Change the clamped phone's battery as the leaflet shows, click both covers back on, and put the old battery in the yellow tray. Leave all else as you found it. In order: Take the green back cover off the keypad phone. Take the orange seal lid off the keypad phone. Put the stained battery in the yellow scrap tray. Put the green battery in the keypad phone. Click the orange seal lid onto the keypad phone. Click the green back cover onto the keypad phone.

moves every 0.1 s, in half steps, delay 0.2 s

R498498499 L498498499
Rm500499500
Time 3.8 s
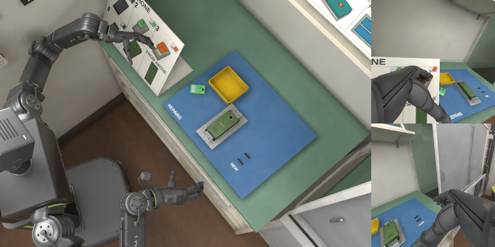C572 R495796301537565567591488460081t513490603i518589604m503590605r489590602l476588586e449781207 L455797414547562438422496437081t513510603i518411604m503410605r489410602l476412586e357818430

Ri498500500m500484499r500491501l500498501
Ri496500500m500463488r500464495l502480506
Ri496500500m501453468r502446473l505455497
Ri497500500m502464463r502457456l506448473
Rm501484473r502480463l503468461
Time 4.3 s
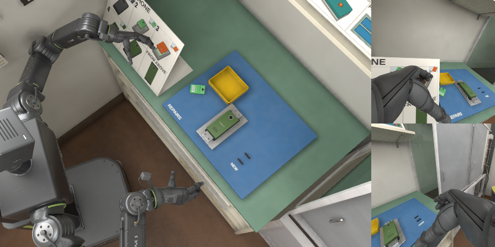C572 R495796301537565567591488460073t513490603i515589604m503562599r489566601l477576591e449781207 L455797414547562438422496437081t513510603i518411604m503411605r489410602l476412586e357818430

Rl502489471
Rm500499495l500500486
Rm500500496r500500495l501500495
Rr500501497l500501497 Lm500501500
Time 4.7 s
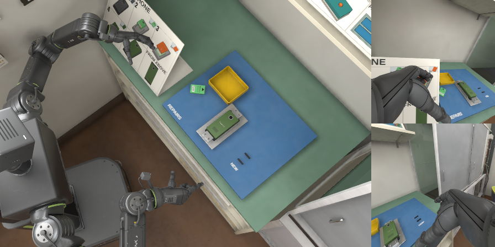C572 R495796301537565567591488460060t513489603i513589604m505537566r491533560l482532554e449781207 L455797414547562438422496437081t513510603i518411604m503410605r489410602l476412586e357818430

Rr500501497l500500499 Li498500500m500516499r500509501l500502501
Rr500500499l500500499 Li497500500m500537488r500536496l502520506
Li496500500m501547468r502554473l505545497
Li497500500m502536463r502544457l506552473
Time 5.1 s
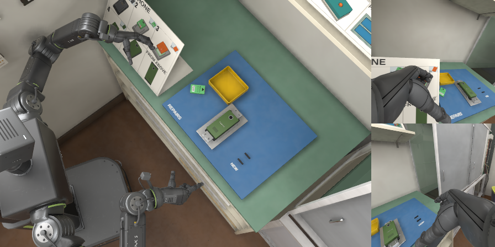C572 R495796301537565567591488460061t513489603i513589604m505537563r491534556l482533551e449781207 L455797414547562438422496437081t513510603i517411604m503420605r489416603l477414587e357818430

Lm501516473r502520462l504533460
hold
Lm500501495l500500488
Lm500500496r500500498l500499497
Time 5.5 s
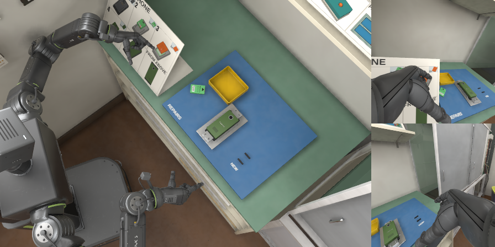C572 R495796301537565567591488460061t513489603i513589604m505537563r492534556l482533550e449781207 L455797414547562438422496437061t513511603i513411604m505463567r491467561l482468558e357818430

Lr500500498l500500498 B504498505
B515493516
Lr500500498 B525488526
B527486528
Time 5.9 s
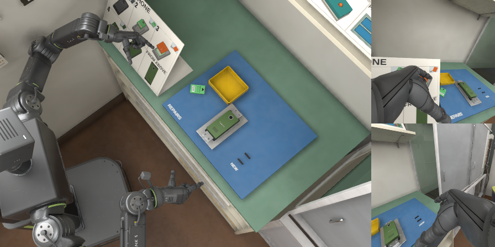C572 R495795302537565567591488461061t513489603i513589604m505537563r492534556l482533550e450781207 L454797415548562438423496436061t513511603i513411604m505463563r491467558l482467551e357818430

B518490519
hold
B501500501
B501500501
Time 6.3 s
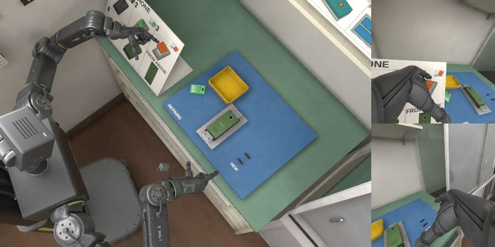C572 R508797310532565569594489467061t513489603i513589604m505537563r492534556l482533550e467781212 L460798419551563441427496432061t513511603i513411604m505463563r491467556l482468550e359818428

B502499503
R510506501 B504498504
B505497505
B506497506
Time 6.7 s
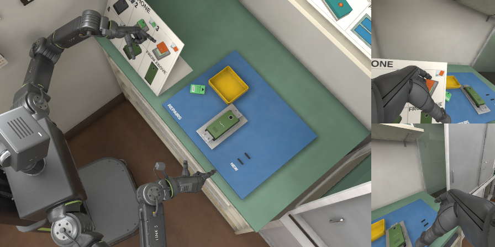C572 R506795311532565569594488467061t513489603i513589604m505537563r492534556l482533550e468781213 L457797420552562442427496431061t513511603i513411604m505463563r491467556l482468550e359818428

L494498497 B506497507
B507497508
B508496508
B509495509
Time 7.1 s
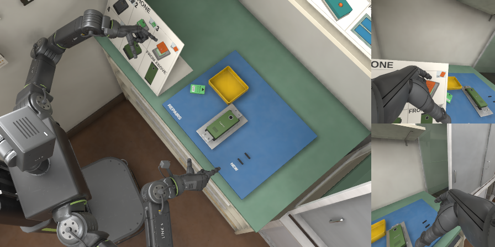C572 R509796313531565570594488469061t513489603i513589604m505537563r492534556l482533550e472781214 L458797421553562442429496430061t513511603i513411604m505463563r491467556l482468550e360818428

B509495510
B509495510
B510495510
B510495510
